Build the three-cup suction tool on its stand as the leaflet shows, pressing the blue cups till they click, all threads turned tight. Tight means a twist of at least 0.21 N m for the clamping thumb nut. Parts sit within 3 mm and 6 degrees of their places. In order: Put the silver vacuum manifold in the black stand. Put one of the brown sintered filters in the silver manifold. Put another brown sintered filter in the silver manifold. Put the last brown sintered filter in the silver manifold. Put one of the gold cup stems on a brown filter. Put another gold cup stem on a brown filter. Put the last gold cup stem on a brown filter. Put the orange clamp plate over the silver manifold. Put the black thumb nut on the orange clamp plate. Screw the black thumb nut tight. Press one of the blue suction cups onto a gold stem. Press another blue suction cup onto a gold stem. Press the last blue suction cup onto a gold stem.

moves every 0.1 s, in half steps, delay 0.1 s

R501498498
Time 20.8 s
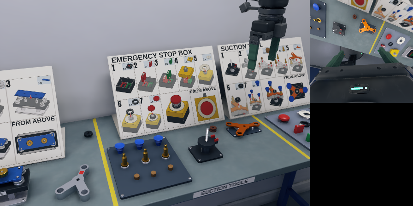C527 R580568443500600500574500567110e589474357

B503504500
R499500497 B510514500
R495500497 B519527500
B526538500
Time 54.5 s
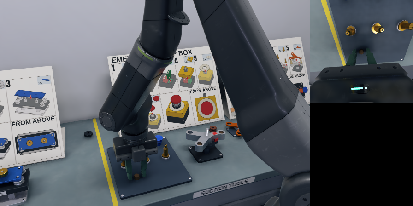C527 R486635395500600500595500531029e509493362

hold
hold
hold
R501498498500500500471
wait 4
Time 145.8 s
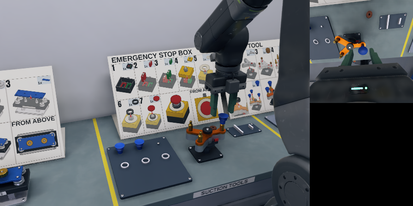C527 R549603430500600500595500532050e553478365

R402512500
R391520499
R390524501501500503500
R394532501
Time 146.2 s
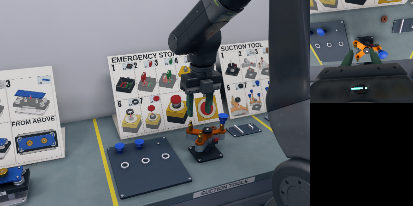C527 R533604430501600500595499532050e545480367

R397540500
R399550501
R403556501
R408558501
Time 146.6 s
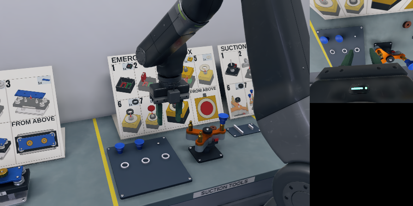C527 R507613430500600500595500532050e531486372

R415554500
R433542500
R453528499
R479514498
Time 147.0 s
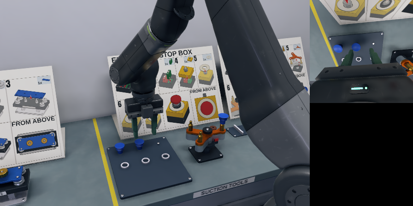C527 R489624431500600500595500532050e518495377

R494504499
hold
hold
hold
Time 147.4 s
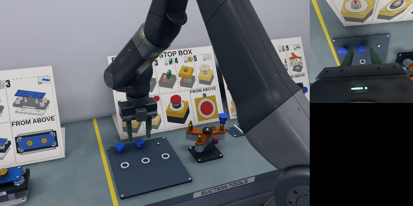C527 R486626430500600500595500532050e516497378

R501514498500500500495
R501528498
R501532498
R501528498
R501516498
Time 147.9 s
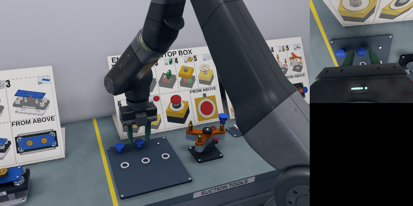C527 R486631430500600500595500532045e513500380

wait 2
R501498498500500500460
R501500498500500500460
R501500498500500500460
hold
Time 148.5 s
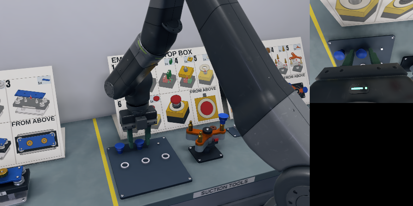C527 R485633430500600500595500532045e512501381

hold
R503498499500500500460
R503498499500500500490
R500498500500500500490
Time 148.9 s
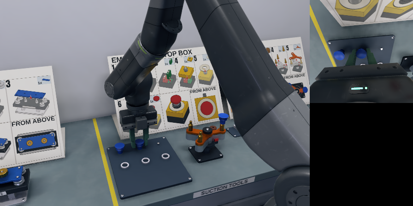C527 R486633430500600500595500532031e512501381

R500498500500500500490
hold
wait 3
R501478498
R504456497
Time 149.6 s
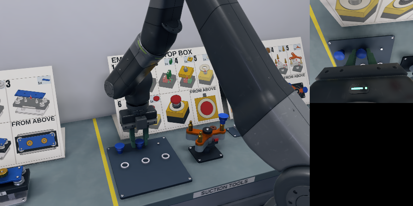C527 R486633430500600500595500532031e512501381

R518442491
R536440487
R560444478
R579450472
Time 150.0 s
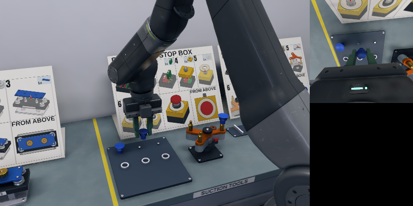C527 R491621429500600500595500532031e519494376

R589452469
R590452467
R590452467
R589454469
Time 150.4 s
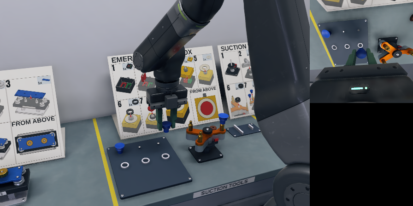C527 R510611422500600500595500532031e533483367

R588456468
R582460469
R565470477
R544480484
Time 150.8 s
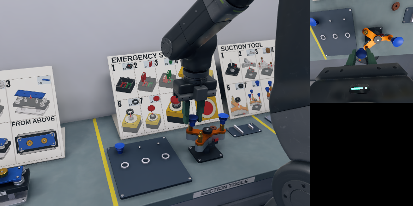C527 R528602416499600500595500532031e547476357

R522490491
hold
hold
hold
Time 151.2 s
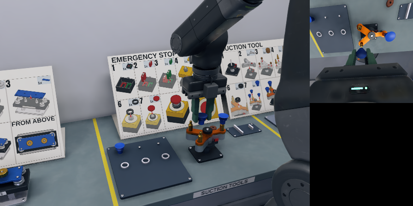C527 R532600415500600500595500532031e550475353

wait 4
R501518498
R503536499
R503538499
R501528498
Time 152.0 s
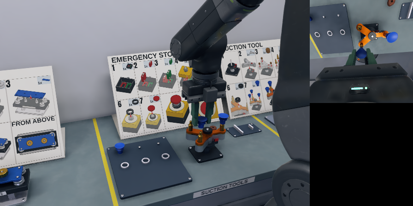C527 R532604415500600500595500532031e549476356

R501520498
R501518498
R501520498
R501522498
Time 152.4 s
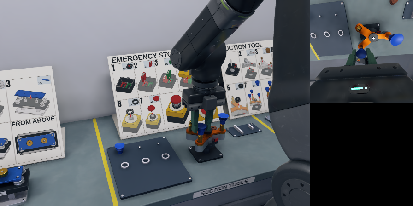C527 R532609415500600500595500532031e546477360

hold
hold
hold
R500504500
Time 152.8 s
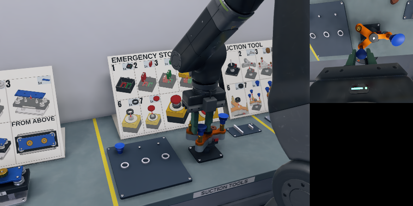C527 R532610415500600500595500532031e546477361

R501494498
R501492498
hold
hold
R500492500500500500511
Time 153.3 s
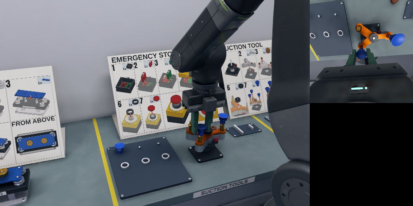C527 R532610415500600500595500532031e546477360

hold
hold
hold
hold
hold
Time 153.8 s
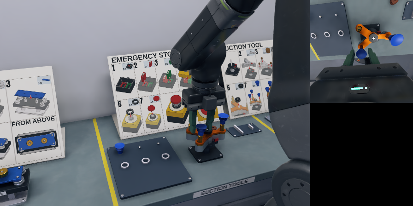C527 R532609415500600500595500532042e547477360

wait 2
R499480497500500500508
R494460499
R477462502
R456476507
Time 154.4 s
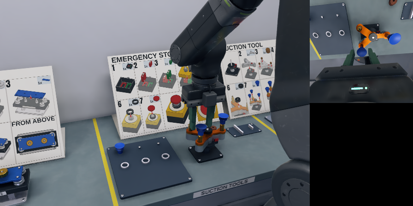C527 R532605415500600500595500532042e548476357

R428500514
R410518515
R403534516
R403540516
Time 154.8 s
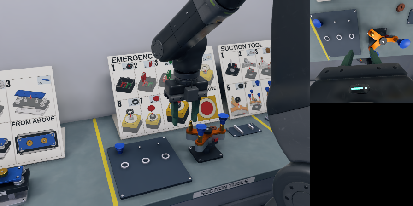C527 R518604417501600500595500532050e542478359

R404544517
R404546517
R404546517
R407546516
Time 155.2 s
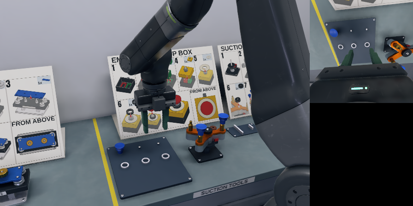C527 R496613421501600500595499532050e527486367

R410544515
R414540515
R434532512
R456522507
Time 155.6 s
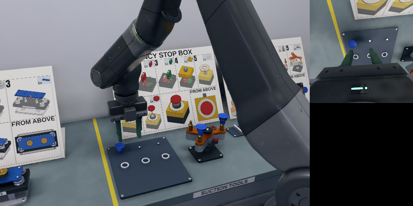C527 R476623424501600500595499532050e512496373

R479510503
hold
hold
hold
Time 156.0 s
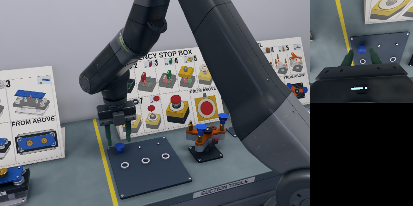C527 R470626425500600500595500532050e508500374

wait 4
R503498499
hold
hold
hold
R501512498500500500495
R501526498
